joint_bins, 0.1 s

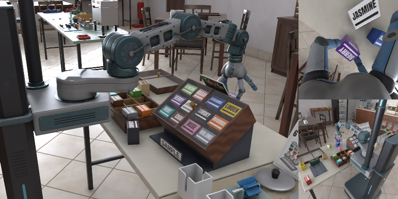R joints 25 -31 69 42 1 69 -81, 748 -23 90, 1 0 -100, 8 100 0, 59, tips 0 -40 158, 126 0 136, 0 39 157, -126 0 136. Torso joints 585. Base. Camera -165 -1065 594, 40 84 -37, 90 -43 1

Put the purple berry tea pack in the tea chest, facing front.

134 119 119 128 128 137 130 71 128 128 128 128 128 128 128 128 128 128 128 128 128 128 128 128
